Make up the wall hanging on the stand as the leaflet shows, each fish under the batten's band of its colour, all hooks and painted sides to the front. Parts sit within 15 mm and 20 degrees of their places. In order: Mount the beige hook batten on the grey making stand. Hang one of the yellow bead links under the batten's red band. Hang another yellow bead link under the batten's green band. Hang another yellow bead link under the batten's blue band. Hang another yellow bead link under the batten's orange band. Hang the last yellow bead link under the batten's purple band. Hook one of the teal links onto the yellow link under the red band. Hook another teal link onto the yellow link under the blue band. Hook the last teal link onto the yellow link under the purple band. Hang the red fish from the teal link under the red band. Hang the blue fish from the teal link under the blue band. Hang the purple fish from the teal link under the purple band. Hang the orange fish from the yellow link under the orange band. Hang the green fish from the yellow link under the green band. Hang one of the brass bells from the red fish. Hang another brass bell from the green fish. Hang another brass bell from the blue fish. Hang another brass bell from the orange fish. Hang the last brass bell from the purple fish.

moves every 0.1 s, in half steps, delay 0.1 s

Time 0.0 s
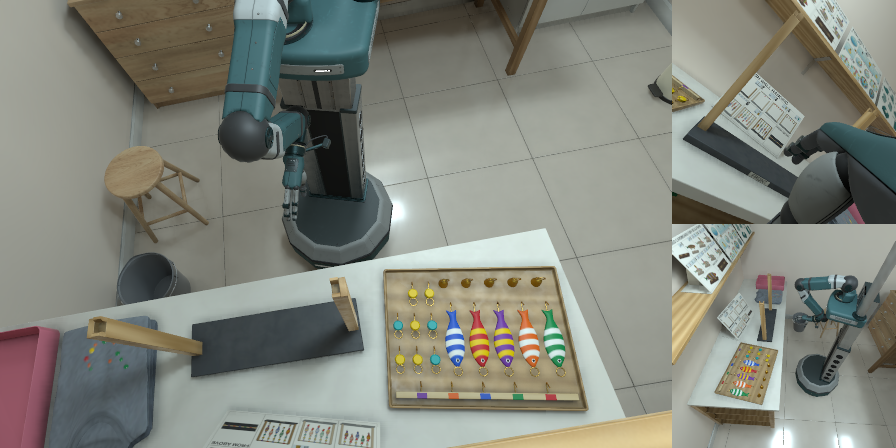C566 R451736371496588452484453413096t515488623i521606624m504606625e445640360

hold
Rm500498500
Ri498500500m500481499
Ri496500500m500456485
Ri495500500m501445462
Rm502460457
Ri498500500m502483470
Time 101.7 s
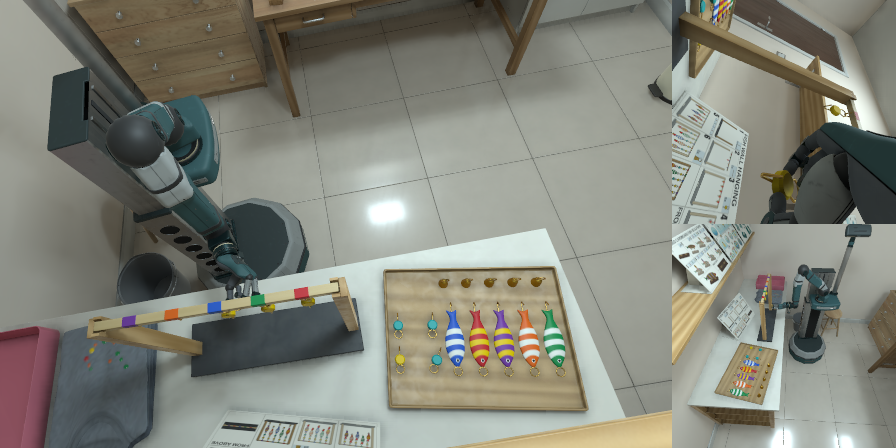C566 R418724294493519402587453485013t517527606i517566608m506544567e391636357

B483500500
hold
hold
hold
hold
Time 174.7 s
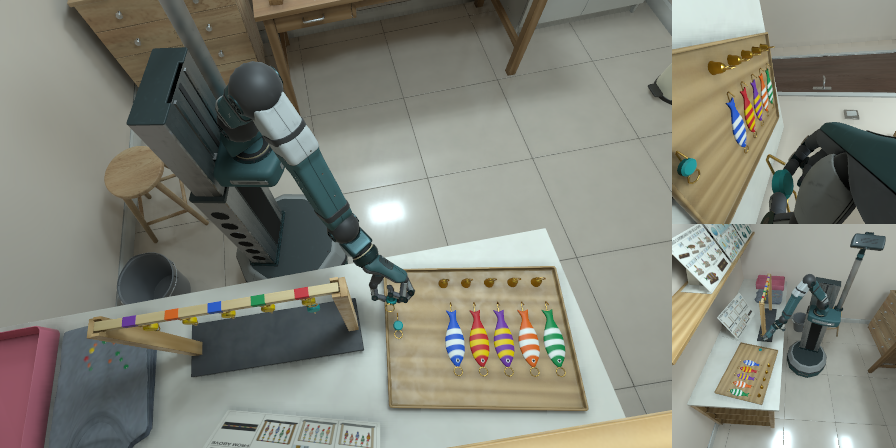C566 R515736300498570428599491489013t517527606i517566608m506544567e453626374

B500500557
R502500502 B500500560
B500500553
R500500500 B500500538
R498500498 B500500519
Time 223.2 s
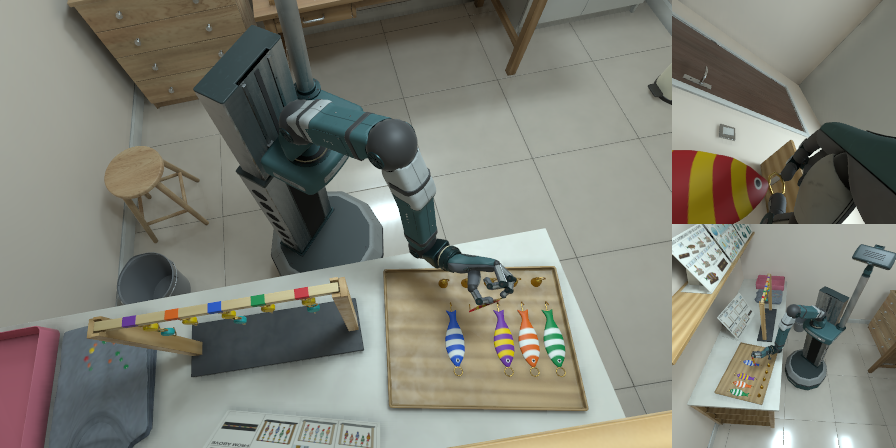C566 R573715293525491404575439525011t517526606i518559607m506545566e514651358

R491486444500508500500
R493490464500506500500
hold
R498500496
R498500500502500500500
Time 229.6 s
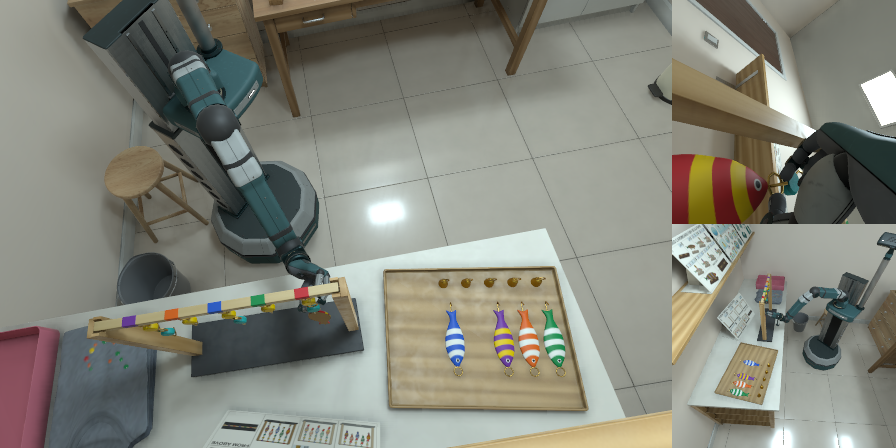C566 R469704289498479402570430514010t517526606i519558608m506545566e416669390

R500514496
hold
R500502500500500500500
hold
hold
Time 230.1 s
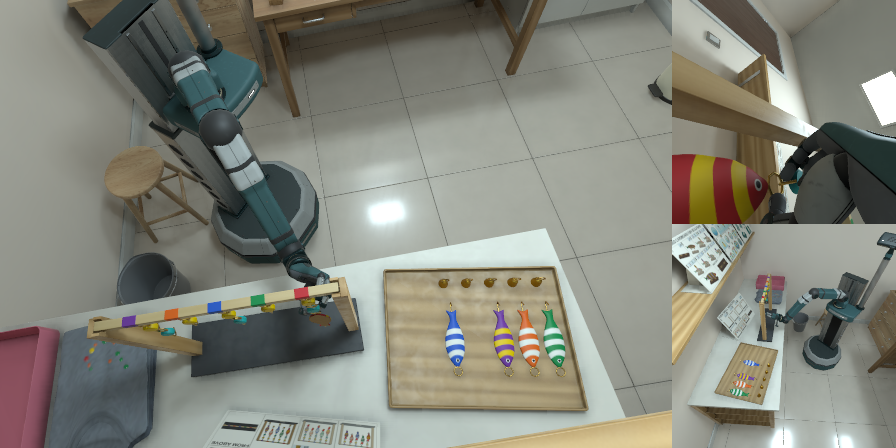C566 R469707288498479402570430514010t517526606i519559608m506545566e416672389

Rt500501500i500498499
R500502500t500499500i500499500
Rt500498500i500502500
Rt500495502i500505500
R500500500t499491501i499516499m500500502
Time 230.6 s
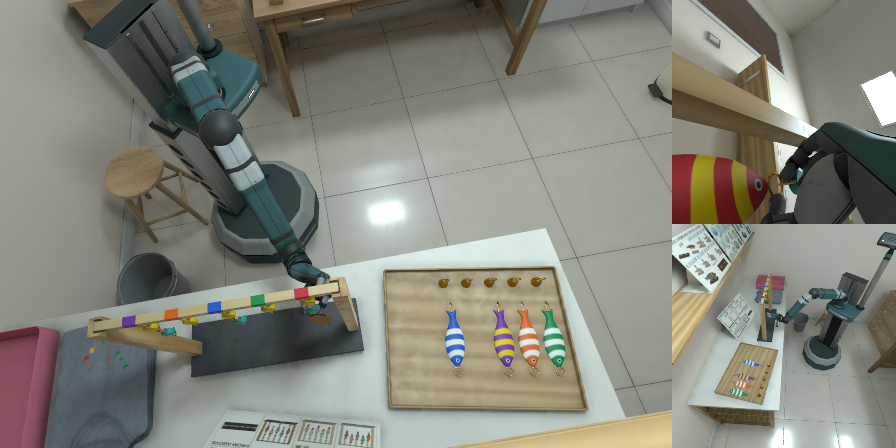C566 R469707288498479402570430514011t517525606i518559608m506545566e416672389

Rt498487509i497524508m500499505
Rt497487509m500499505
Rt498493506i498510506m500499505
Rt499497501
Rm500500502
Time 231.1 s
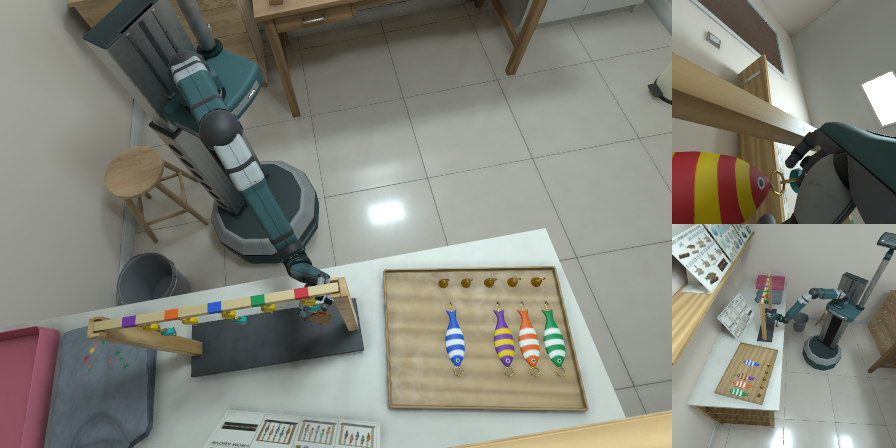C566 R469707288498479402570430514038t515511615i516583616m506544571e416672389

R498502504t501500500
R496506512
R493512530500498500500
R495514550500496500500
R493520562508494500500
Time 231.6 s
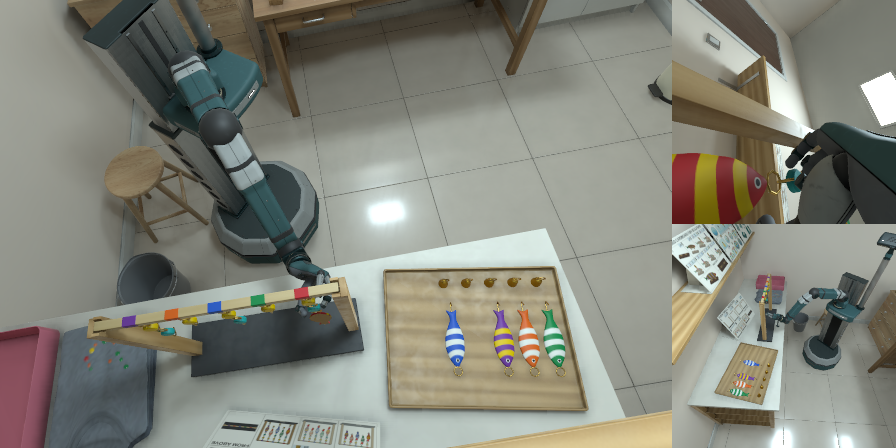C566 R468709291498479402570430514039t515510616i515584616m506543574e416671390

R487528570518490500500
R479534566528488498500
R475534554534488499500
R475534544538490499500
R477534540538490499500
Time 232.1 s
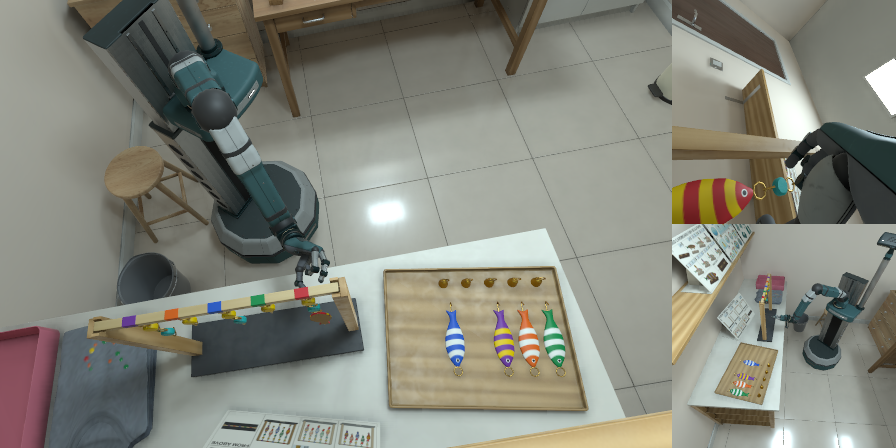C566 R465717308507497400569428507039t515510616i515584616m506543574e416659394

R477532536536492499500
R479528532532494499500
R484522524526496498500
R490516518520498498500
R494510512512498498500
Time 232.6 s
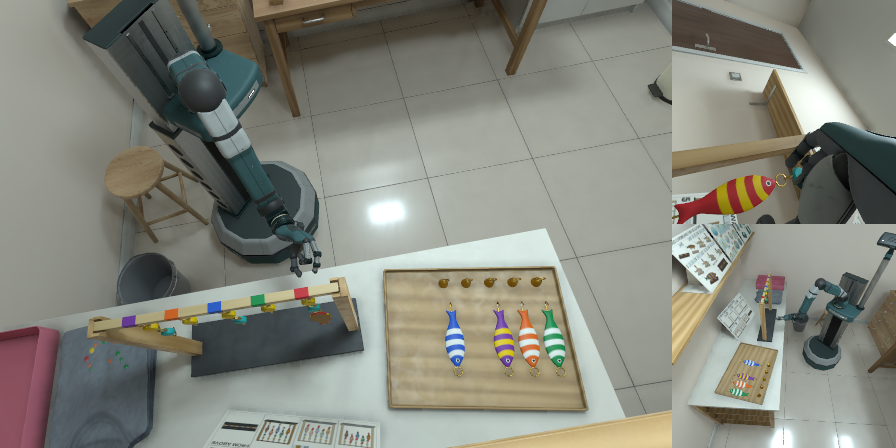C566 R461726317514527405567427489039t515510616i515584616m506543574e413649398

R496504506506500500500
hold
R500500500500500500500
hold
B502500501
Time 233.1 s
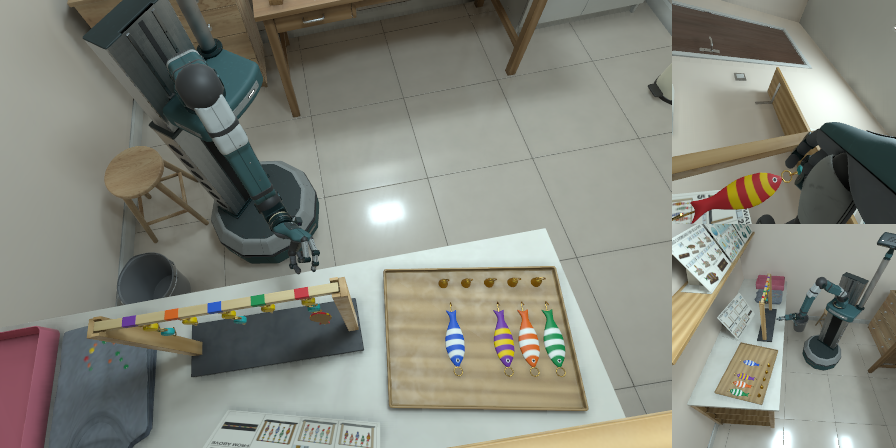C566 R460728319515532406567427485039t515510616i515584616m506543574e412647399

B508500503
B517500506
B526500509
B534500512
B542501515
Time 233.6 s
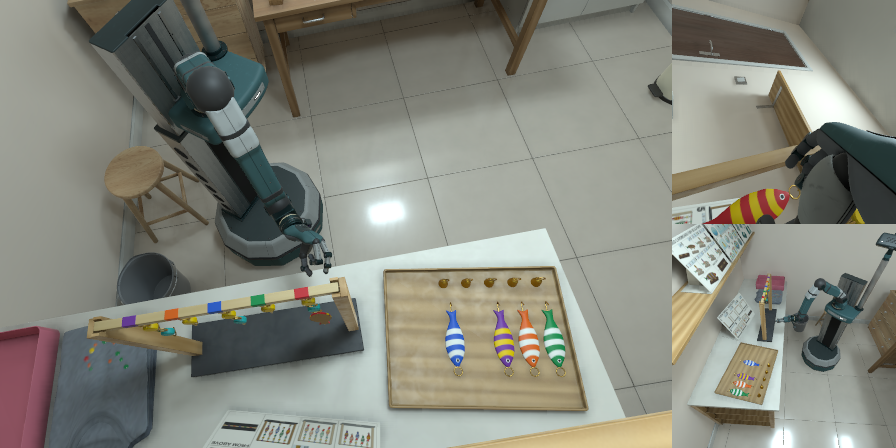C566 R468728317516532407567427487039t515510616i515584616m506543574e419647397

B550501518
B556501519
B562501520
B566501522
B569501524
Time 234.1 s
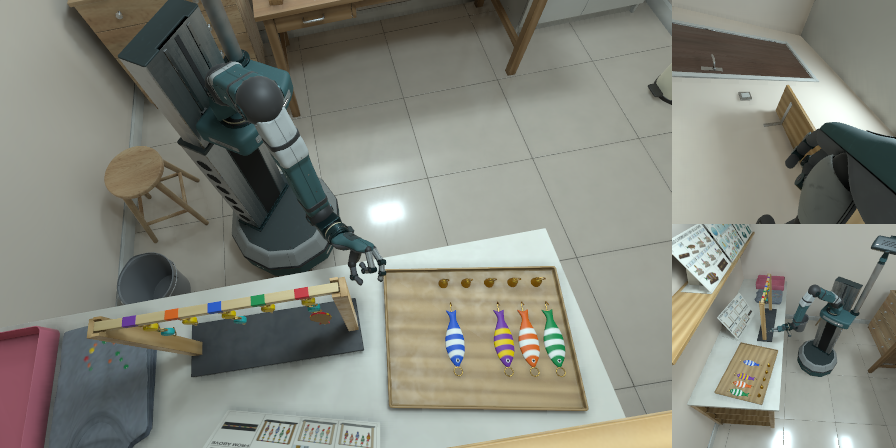C566 R501728311522532408568427491039t515510616i515584616m506543574e447647387

B571502525
R500500502 B572502526
B571502524
B569502522
B567501522
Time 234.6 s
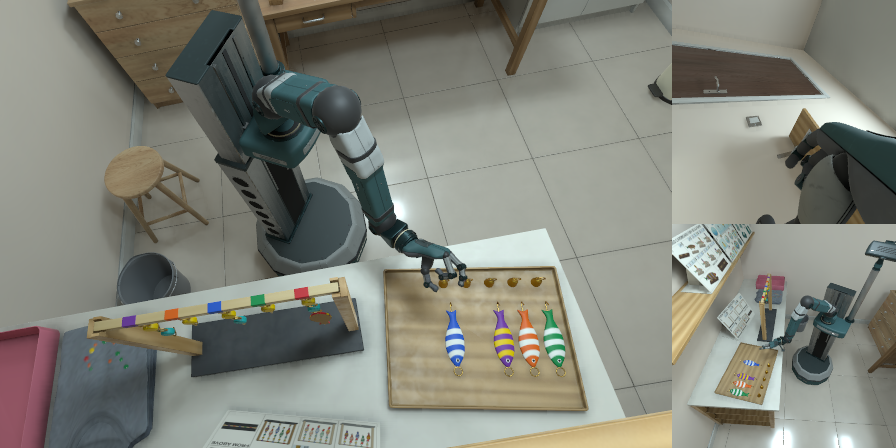C566 R552728306531532411568427498039t515510616i515584616m506543574e487647378

B564501521
B559501521
B552501519
R498498500 B545501515
B538501512
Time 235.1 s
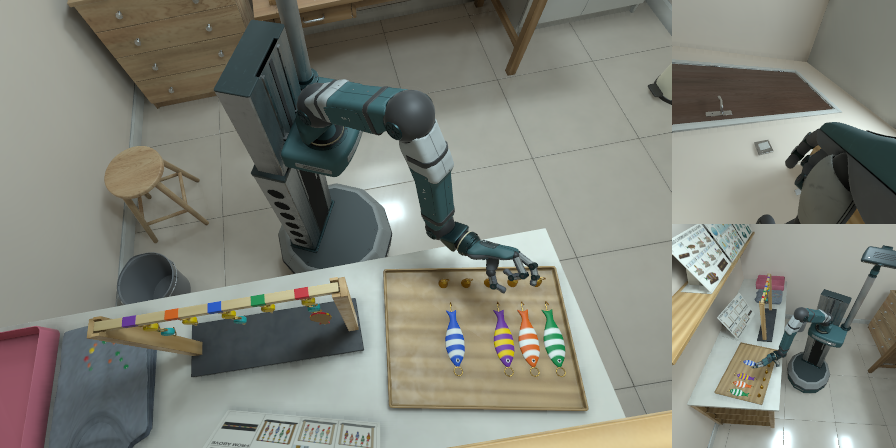C566 R588728306537532413568427502039t515510616i515584616m506543574e522647372

B530500509
B522500506
B513500505
hold
hold
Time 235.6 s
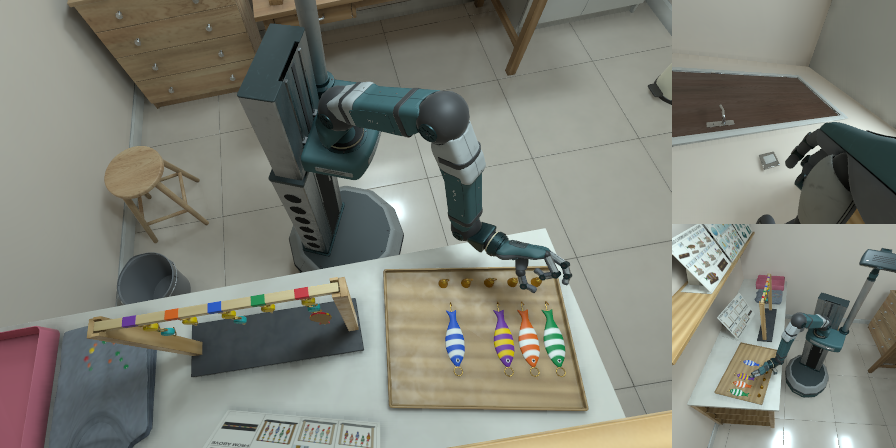C566 R607728306540532414568427505039t515510616i515584616m506543574e538647370

hold
R500500500
hold
hold
R490504484508502502500
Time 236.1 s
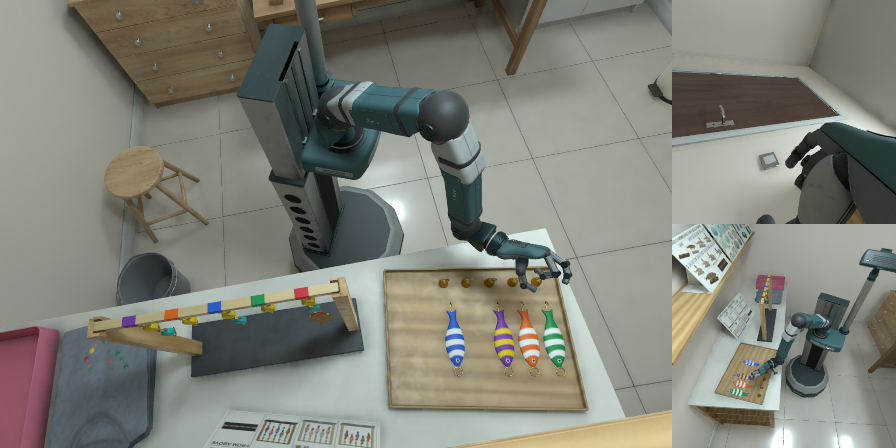C566 R606728306540532414568427505039t515510616i515584616m506543574e538647370

R483510466518506502500
R473514448526508504500
R465518437532512505500
R461520433534514505500
R457520431536514505500
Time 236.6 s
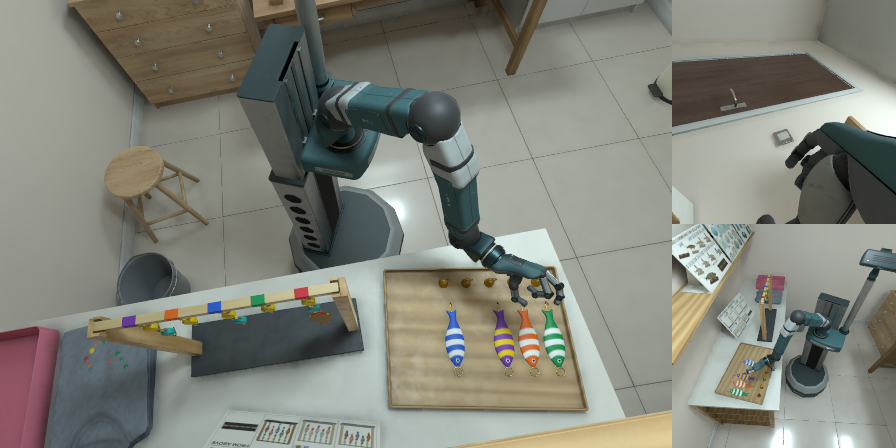C566 R600732295534550420569429485039t515510616i515584616m506543574e534645368

R455520429536516503500
R451518429536518503500
R451520433536518501500
R449520435536520501500
R447522435534520501500
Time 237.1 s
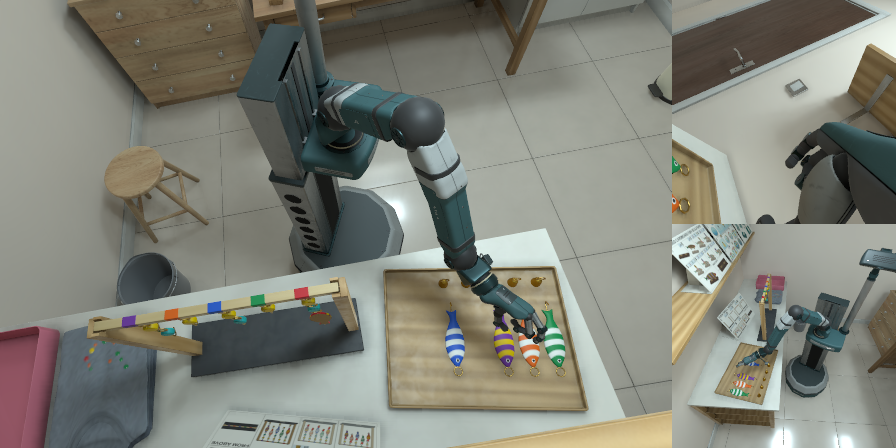C566 R587739278522574437565440453039t515510616i515584616m506543574e526643363

R445520435534520499500
R445522437534522499500
R443522439532522499500
R443526439530522499500
R443532443530522499500
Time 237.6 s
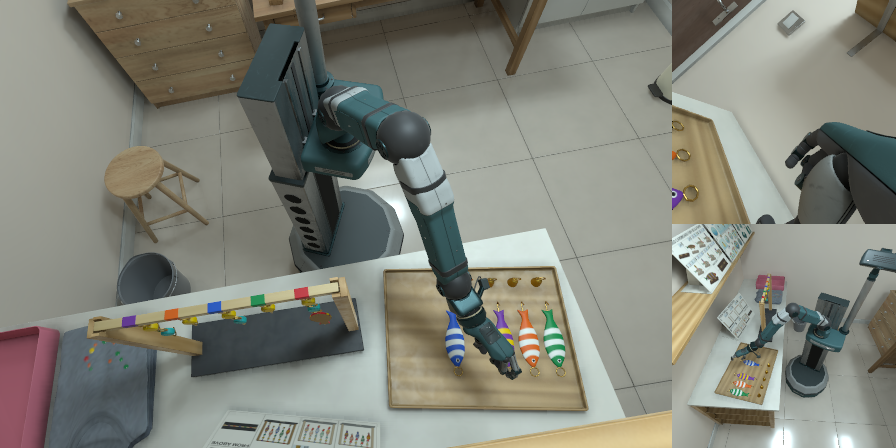C566 R574745264514589456553456428039t515510616i515584616m506543574e519644357

R449542451526520498500
R457548461520518498500
R470548475512512498500
R484540488506506498500
R494524496
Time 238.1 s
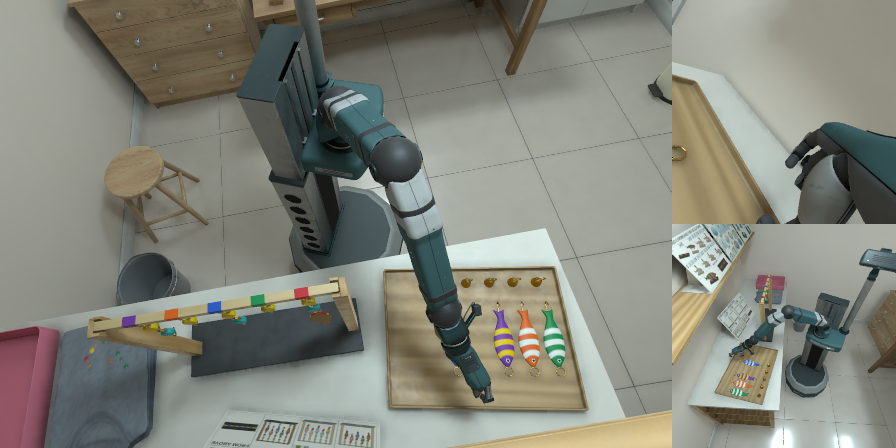C566 R561757254511596475539472412039t515510616i515584616m506543574e515653349

hold
hold
hold
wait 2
R502518496
R502540494
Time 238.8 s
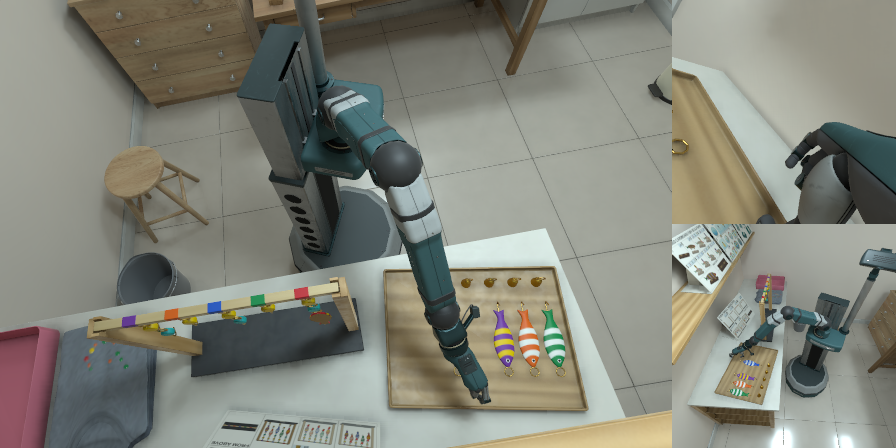C566 R561759253511596475538472412039t515510616i515584616m506543574e515655348

R504554494
R502554494
R500544498
R500532500
R500522500
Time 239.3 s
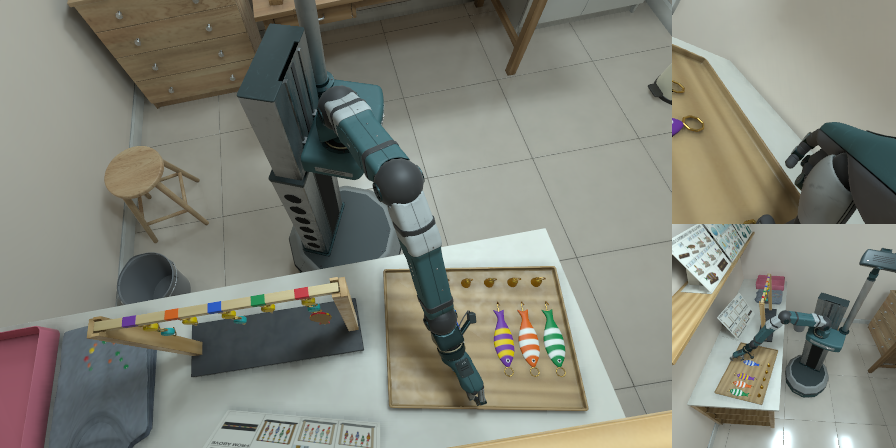C566 R561772252511596475538473412039t515510616i515584616m506543574e517665345

R500518500
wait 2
Rt500499500
hold
R498502498
R488502484500502500500
R475502468500504500500
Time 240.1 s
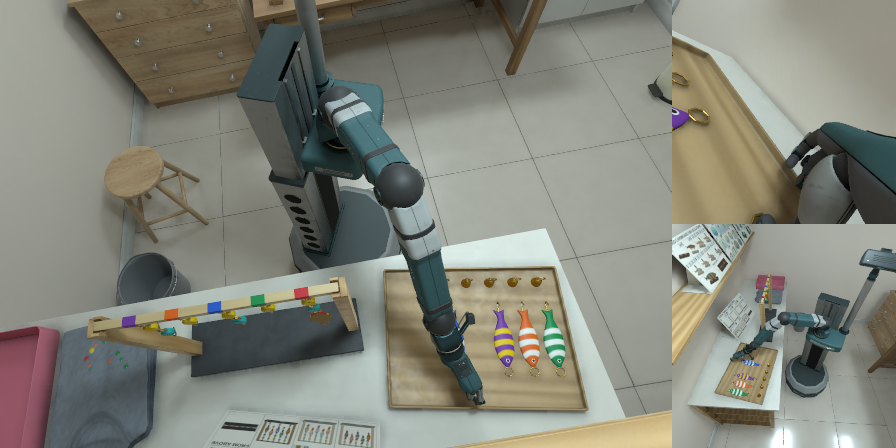C566 R561775252511596475538473412039t516510615i515584616m506543574e517667344

R467502461498506500500t499498500
R465502463498506500500
R461502467500508500500
R461502467500508500500
R469502469500506500500t499499501
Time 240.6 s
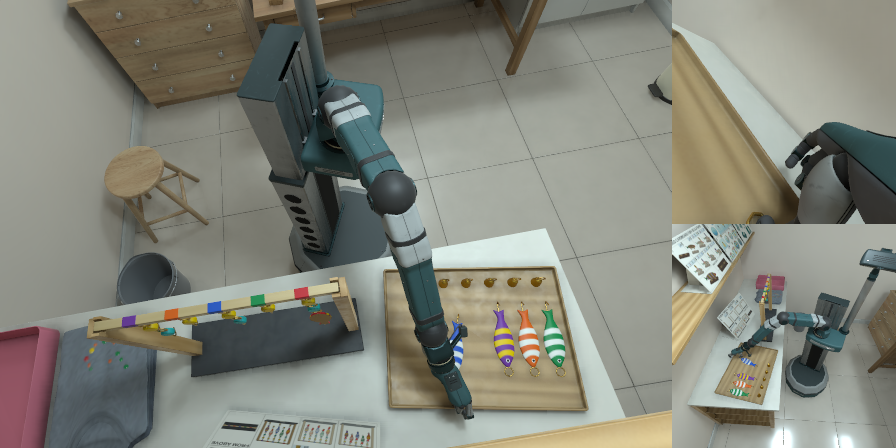C566 R554775244509596474534472410040t516509615i515584616m506543574e513671341

R482502472
R510502476
R534504483498496500500t498500500
R550504493498494500500t499501500
R554504499498492500500
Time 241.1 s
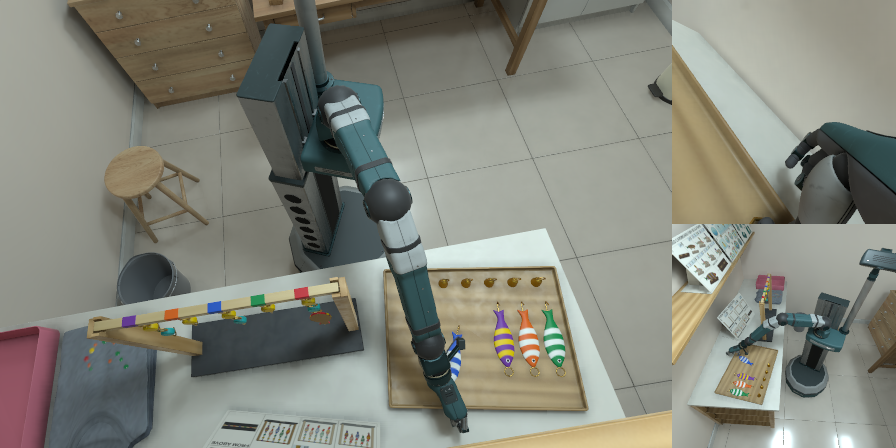C566 R552775237509596474532473409040t513508615i515584616m506543574e512676339

R554502505498492500500t502500500
R552502511500492498500
R552502515500494498500t503499501
R548502521500492500500
R546502527498492500500t503499501
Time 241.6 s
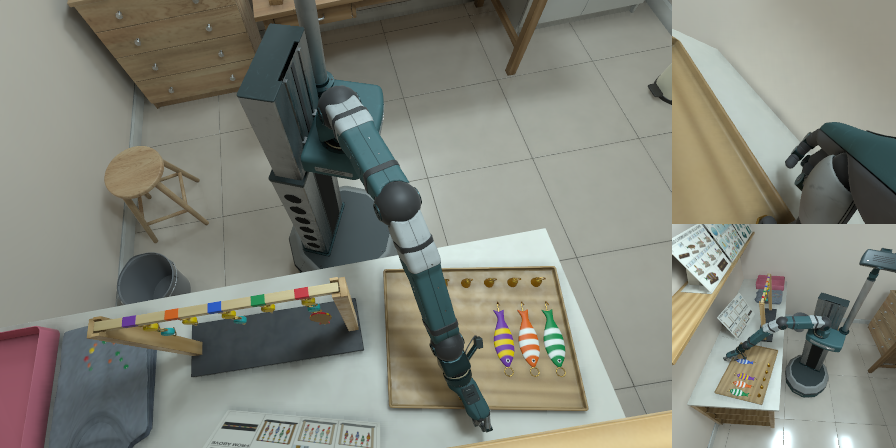C566 R564775237510596475537473411039t513510615i515584616m506543574e517680341

R543502531498492498500
R539504537500494498500t503499500
R535504539500494500500t503498500
R529504542500494500500t503498500
R525502546500494500500t503497500
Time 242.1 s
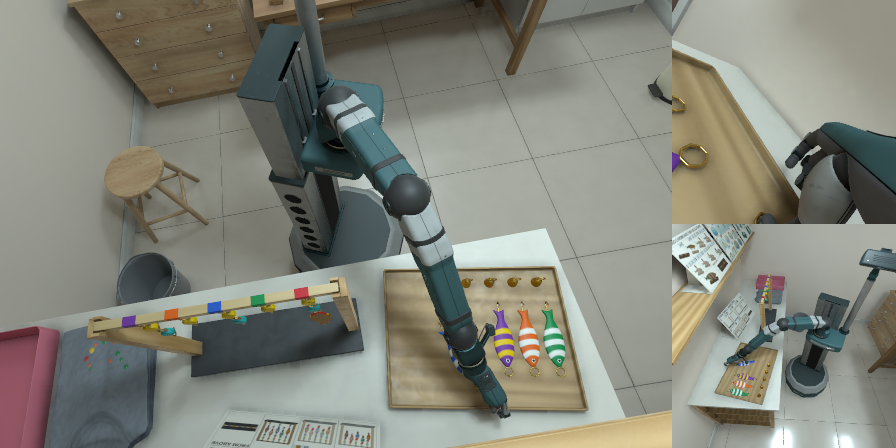C566 R575775245512596475543472414038t515511616i515584616m506543574e522677343

R521502546500494500500
R517502540
R510504524500498500500t501497500
Rt500497500
hold
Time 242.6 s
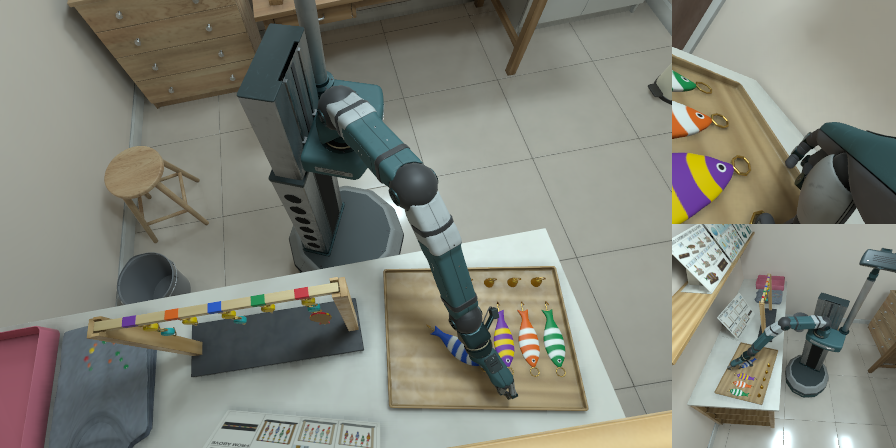C566 R580775255513596476547472416039t517510615i515584616m506543574e525672346

R500502502t500497501
Rt500502497i501495492
R498494500t500508495i501493496
R498480498500502498500t499508498i500494500m500500499
R498458496t500515496i501488499m500500497
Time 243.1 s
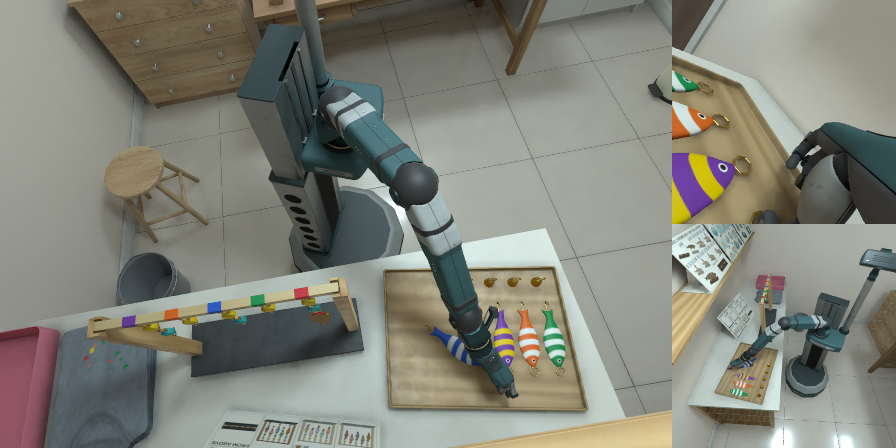C566 R581775256513596476548473416034t516513612i516579611m506543574e525671346

R494442498t501519494i502481493
R478428498504504500500t500497495i500503494m500500502
R456422497508510500500t500491498i500505498
R430430495510516498500t500492499i499505499
R412444497512520498500t501500500i500501500
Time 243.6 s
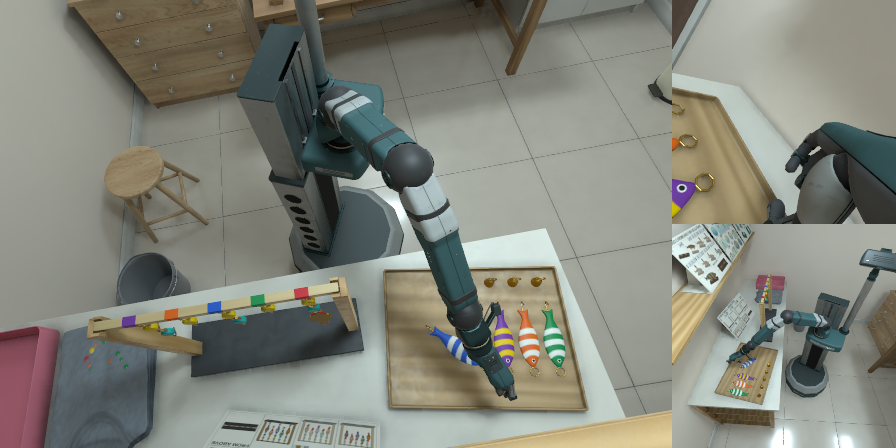C566 R574757255513597478542475413023t516520607i517572608m506543574e521659349

R400456498514522498500
R400460500514522498500t500501500i500501501
R400462502514522496500
R402462504514522496500
R412468509512520498500
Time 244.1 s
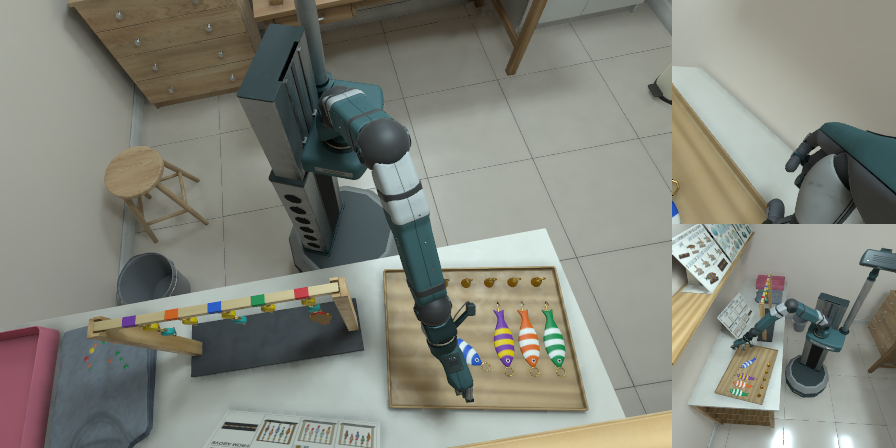C566 R548746256514598487523484404022t517521607i517573608m506543574e509644353

R426472509510518498500
R442478507508514498500
R456484505506510498500
R476492502504506500500
R492498500
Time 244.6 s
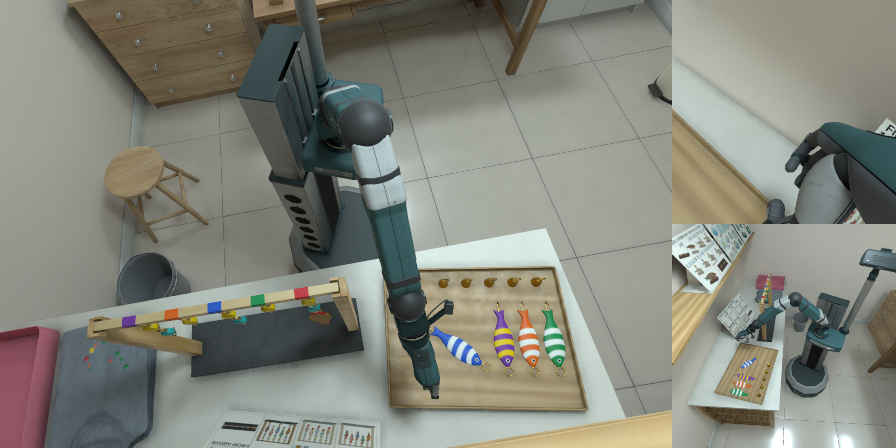C566 R533740259515599492510491401022t516521607i517573608m506543574e501636357

hold
hold
hold
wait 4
B498500504
B494500516
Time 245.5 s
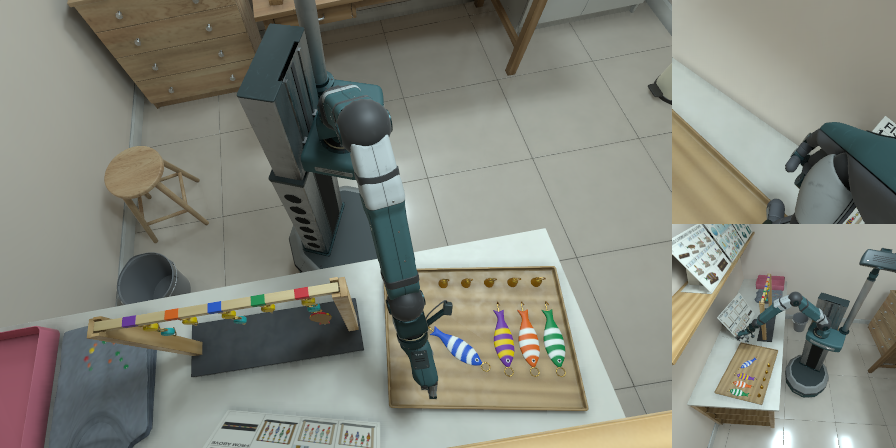C566 R533740259514599493510491401022t516521607i517573608m506543574e501635357

R498498500 B487500534
R500498502 B480499550
B476499561
B473498567
R502500500 B473498567
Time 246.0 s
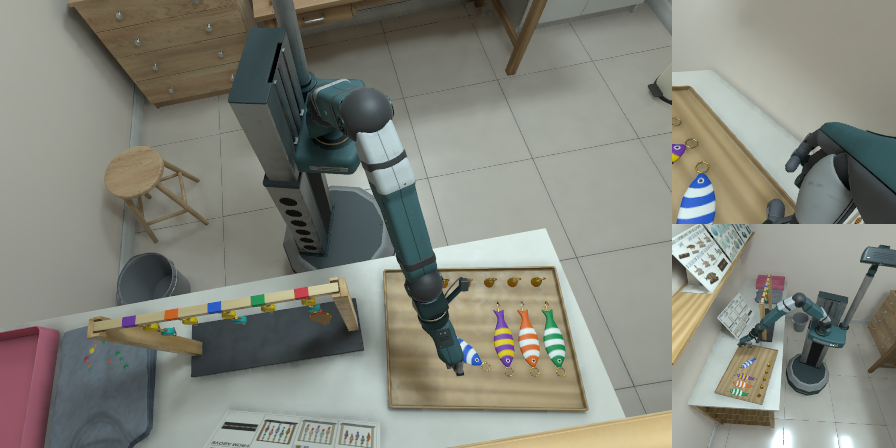C566 R549739273516599495525491404022t516521607i517573608m506543574e502635364

B475499561
R500500500 B480499550
B485499538
B492500521
R500500498 B500500506
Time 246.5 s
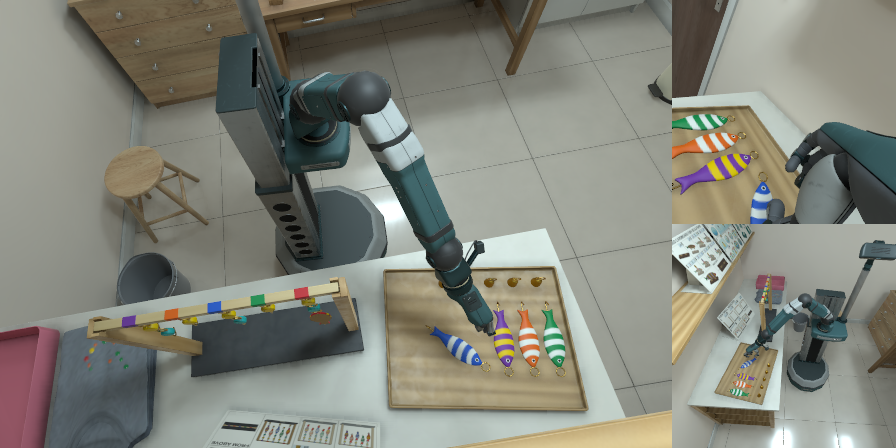C566 R564739292516599498543491410022t516521607i517573608m506543574e502635373

B510500501
R502502498 B521500503
B531500506
B540500507
B548500509
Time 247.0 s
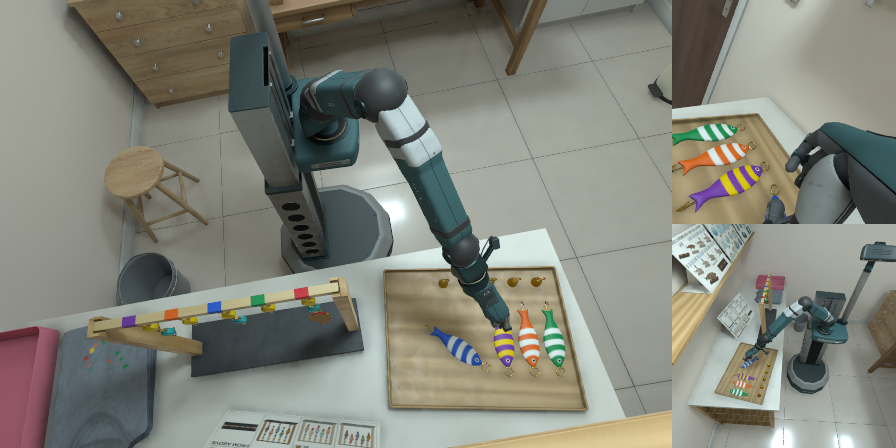C566 R576740294516599498544491411022t516521607i517573608m506543574e509635375

B555500511
B561501512
B566501512
B569501511
B571501511
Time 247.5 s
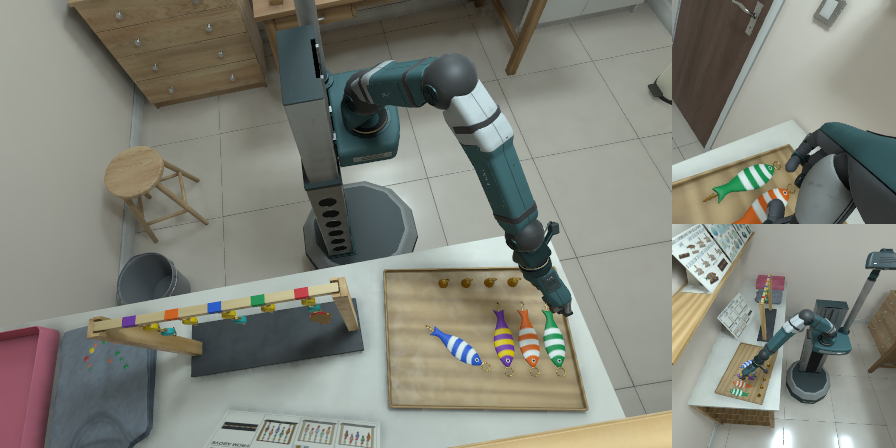C566 R612740303516599499548491413022t516521607i517573608m506543574e541635380

B570501512
B568501511
B564501511
B558500510
B553500508
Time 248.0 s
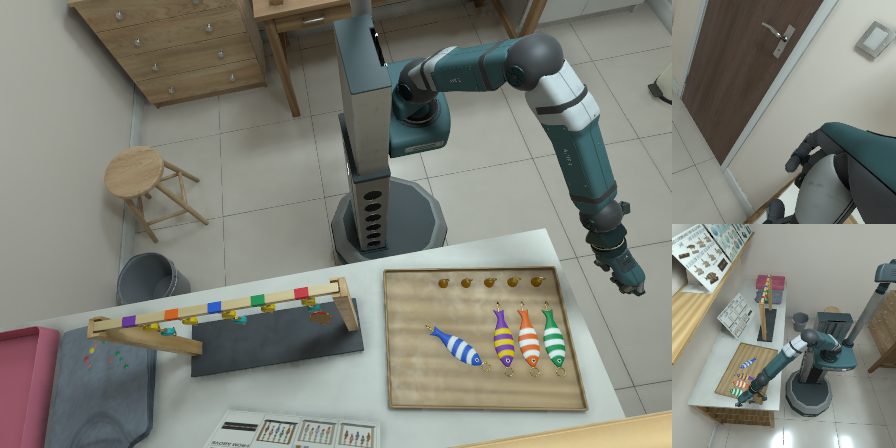C566 R653740314516599500552491415022t516521607i517573608m506543574e579635388

B546500508
R500500502 B537500508
B527500505
B517500503
B507500500
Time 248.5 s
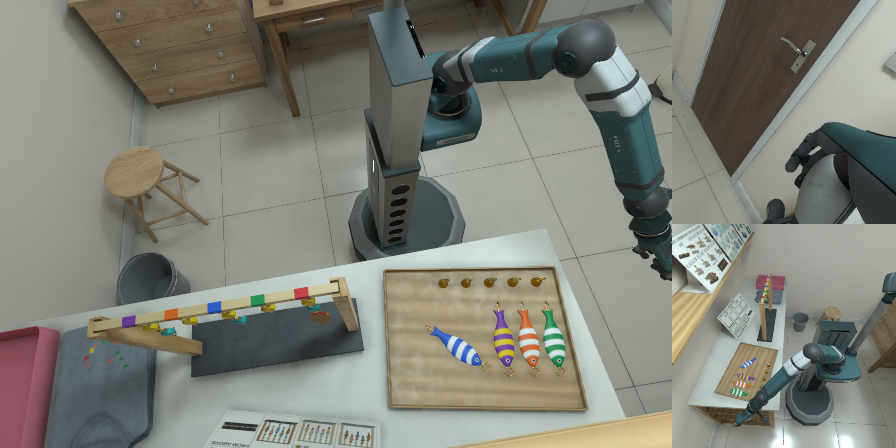C566 R676740321516599500554491416022t516521607i517573608m506543574e602635394

B501500493
R498498500 B500500480
B500500465
R500500498 B500500452
R498500498 B500500441
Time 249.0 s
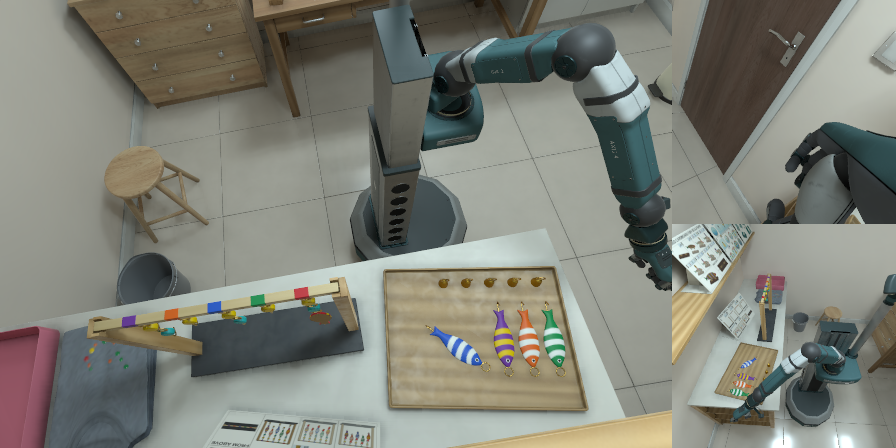C566 R668740313516599499548491413022t516521607i517573608m506543574e602635392

B500500432
R500500500 B500500427
B500500424
B500500425
B499500428
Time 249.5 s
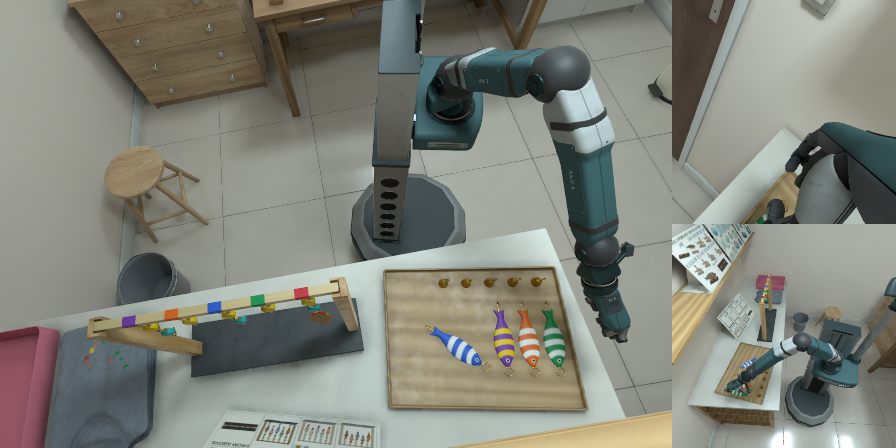C566 R631740286515599495524491403022t516521607i517573608m506543574e588635380

R500500500 B500500433
B500500442
B500500453
B500500466
R500500502 B500500480
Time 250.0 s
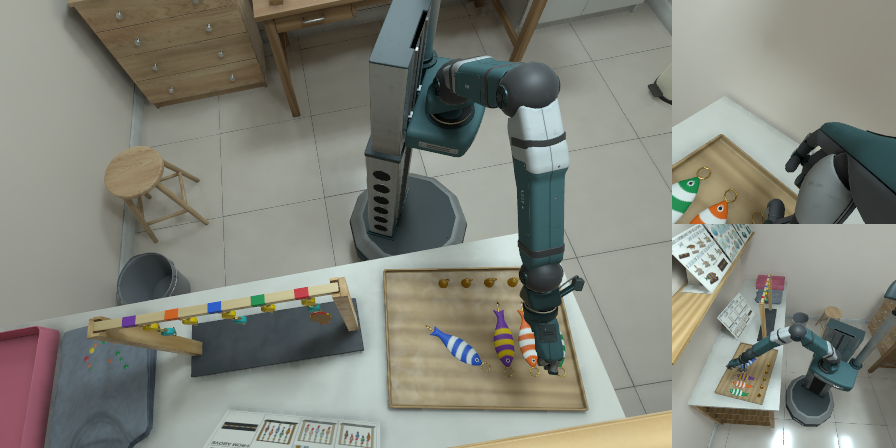C566 R597740271514599492502491400022t516521607i517573608m506543574e574635372

R502500500
R504500500
hold
R500500500
hold
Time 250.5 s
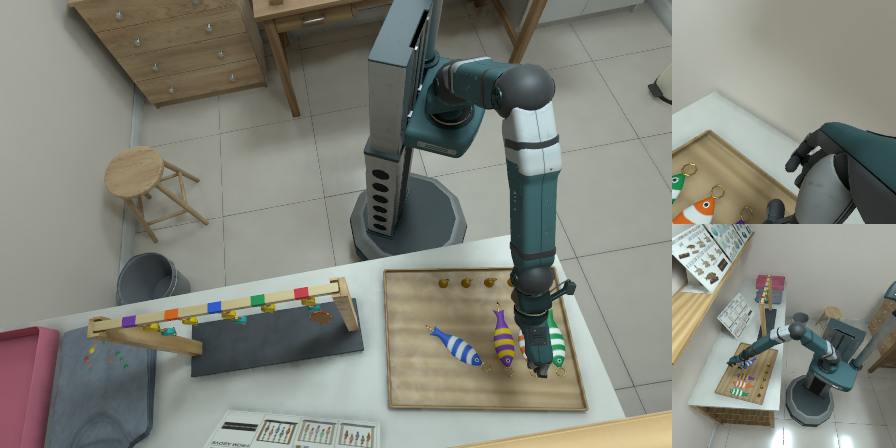C566 R593740270514599492500491400022t516521607i517573608m506543574e571635371

hold
R488512496502504500500
R474528490504508498500
R460542481506512498500
R452550479506514496500
R446556481506514496500
